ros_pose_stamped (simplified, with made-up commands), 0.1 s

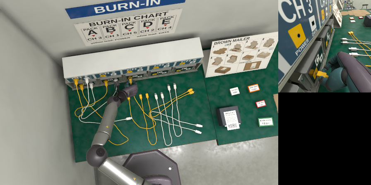R 726 20 64, 66 -1 -75, -6 -100 -4, 3, tips 15 35 124, 16 60 125, 7 45 63, -10 43 56, -22 42 51. Base. Camera 363 34 1581, 18 -4 -98, -17 -99 0
pose: {position: {x: 0.7262, y: 0.0196, z: 0.0641}, orientation: {x: -0.936, y: 0.034, z: -0.350, w: 0.006}}
gripper: {position: 0.0029}
thumb: {thumb_x: 0.0154, thumb_y: 0.0346, thumb_z: 0.1239}
index: {index_x: 0.0156, index_y: 0.0596, index_z: 0.1249}
middle: {middle_x: 0.0069, middle_y: 0.0453, middle_z: 0.0627}
ring: {ring_x: -0.0102, ring_y: 0.0429, ring_z: 0.0562}
little: {little_x: -0.0217, little_y: 0.0416, little_z: 0.0510}
base: {forward: 0.0000, left: 0.0000, turn_left: 0.000}

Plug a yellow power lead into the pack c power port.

pose: {position: {x: 0.7282, y: 0.0208, z: 0.0643}, orientation: {x: -0.936, y: 0.032, z: -0.352, w: 0.008}}
gripper: {position: 0.0000}
thumb: {thumb_x: 0.0180, thumb_y: 0.0473, thumb_z: 0.1200}
index: {index_x: 0.0174, index_y: 0.0466, index_z: 0.1206}
middle: {middle_x: 0.0068, middle_y: 0.0453, middle_z: 0.0626}
ring: {ring_x: -0.0104, ring_y: 0.0429, ring_z: 0.0561}
little: {little_x: -0.0213, little_y: 0.0416, little_z: 0.0509}
base: {forward: 0.0001, left: 0.0000, turn_left: 0.000}
